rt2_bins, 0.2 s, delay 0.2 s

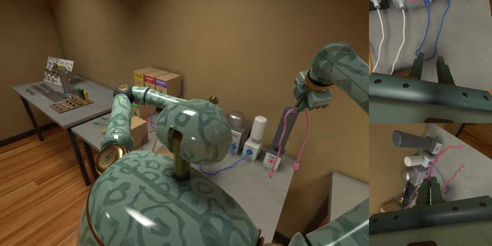R 563 -157 480, 53 15 -83, -60 -62 -50, 5. L 529 152 218, 45 -20 -87, -41 -91 0, 28. Base. Camera -120 -172 732, 70 50 -51, 60 -80 4

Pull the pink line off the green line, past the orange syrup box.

0 128 128 128 128 128 128 255 128 128 128 128 128 128 190 128 128 128
